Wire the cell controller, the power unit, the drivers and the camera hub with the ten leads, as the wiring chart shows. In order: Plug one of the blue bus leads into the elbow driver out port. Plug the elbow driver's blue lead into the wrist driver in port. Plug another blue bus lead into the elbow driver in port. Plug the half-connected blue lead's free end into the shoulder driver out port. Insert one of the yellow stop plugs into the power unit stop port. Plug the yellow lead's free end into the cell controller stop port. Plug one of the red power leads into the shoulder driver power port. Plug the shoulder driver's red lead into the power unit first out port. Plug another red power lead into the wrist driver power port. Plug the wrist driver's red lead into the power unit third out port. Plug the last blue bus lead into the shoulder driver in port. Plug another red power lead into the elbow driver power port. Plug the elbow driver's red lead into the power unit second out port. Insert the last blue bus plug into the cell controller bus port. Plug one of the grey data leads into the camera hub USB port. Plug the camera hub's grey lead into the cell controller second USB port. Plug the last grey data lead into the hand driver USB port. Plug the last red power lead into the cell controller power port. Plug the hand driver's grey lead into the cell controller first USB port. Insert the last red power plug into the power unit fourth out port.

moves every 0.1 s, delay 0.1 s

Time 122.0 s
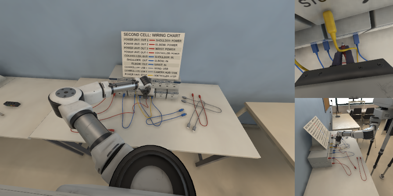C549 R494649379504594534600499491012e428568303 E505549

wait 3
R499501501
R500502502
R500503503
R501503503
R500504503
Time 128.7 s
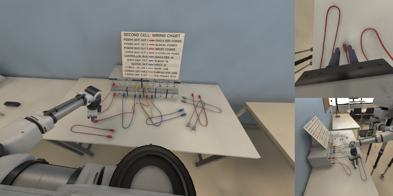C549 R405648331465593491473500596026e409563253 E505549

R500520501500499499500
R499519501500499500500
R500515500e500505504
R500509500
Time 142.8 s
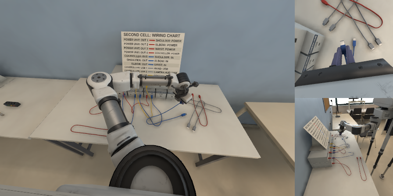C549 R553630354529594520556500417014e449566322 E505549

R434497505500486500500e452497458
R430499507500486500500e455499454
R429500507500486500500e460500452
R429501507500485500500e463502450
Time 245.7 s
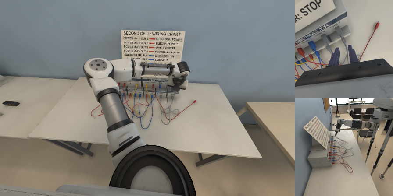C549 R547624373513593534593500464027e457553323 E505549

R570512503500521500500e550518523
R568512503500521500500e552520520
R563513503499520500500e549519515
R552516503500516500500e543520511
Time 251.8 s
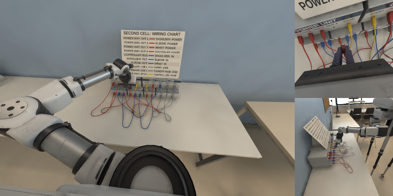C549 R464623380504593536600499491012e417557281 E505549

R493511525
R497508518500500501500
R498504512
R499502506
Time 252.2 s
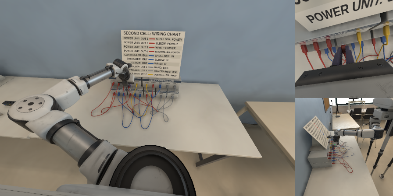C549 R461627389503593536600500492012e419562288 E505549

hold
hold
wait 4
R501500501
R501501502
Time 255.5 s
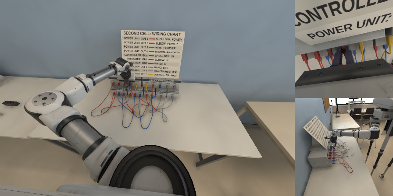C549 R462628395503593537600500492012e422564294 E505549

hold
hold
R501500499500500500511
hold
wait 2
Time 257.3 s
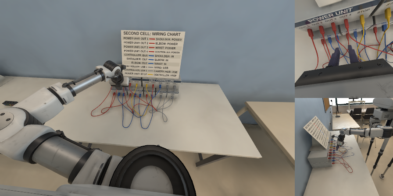C549 R452622373503593537600500492034e414559273 E505549

R445507464500500500539e489510447
R445507466e493510451
R451507470e496509458
R461505476e499505470
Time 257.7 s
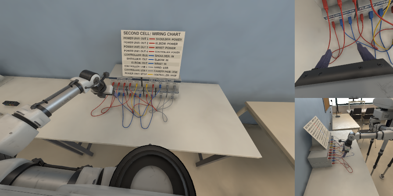C549 R431624359503593538600500492080e409562252 E505549

R474504484e500503482
R486502491e500503491
R494501497
hold
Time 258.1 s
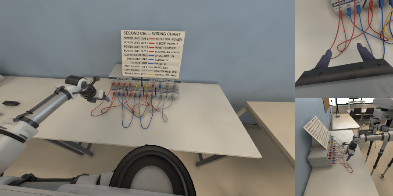C549 R421626353503593537600500492080e409564242 E505549

hold
hold
hold
hold
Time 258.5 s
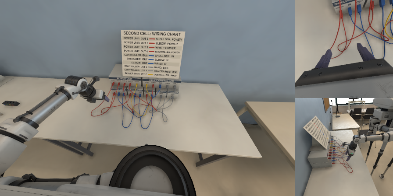C549 R421626353503593537600500492080e409565242 E505549

hold
hold
hold
hold
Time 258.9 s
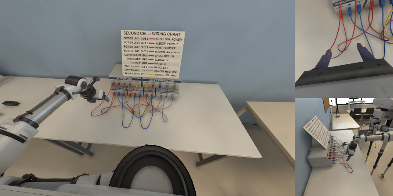C549 R421626353503593537600500492080e409565242 E505549

done
